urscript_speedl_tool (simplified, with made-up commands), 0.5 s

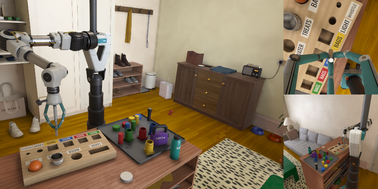R -424 592 988, 0 100 0, -42 0 91, 13, tips 0 -12 199, 11 7 199, -11 6 199. Base. Camera 738, 3 35 94, 100 -8 0

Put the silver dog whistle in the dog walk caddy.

speedl(in_tool([0.207, -0.075, 0.011, 0.00, 0.00, 0.00]), a=5)
rq_move(255)
set_thumb([0.000, 0.000, 0.000])
set_index([0.000, 0.000, 0.000])
set_middle([0.000, 0.000, 0.000])
set_base([0.000, 0.000, 0.000])
